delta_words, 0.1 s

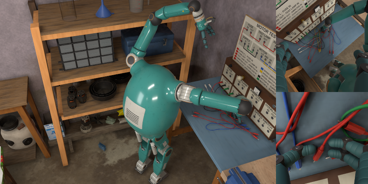R 746 1349 1216, 20 98 7, 0 -7 100, 21, tips 0 -20 129, 12 19 130, -12 18 130. L 445 738 1339, 51 85 -14, -43 11 -90, 126, tips 0 75 145, 12 -74 147, -12 -74 147. Base. Camera 1350, 0 66 75, 100 0 0

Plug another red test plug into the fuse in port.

R right 2 up 1 near 2 cw 3 open 1t500499500i500499501m500499500 L right 0 B500500500
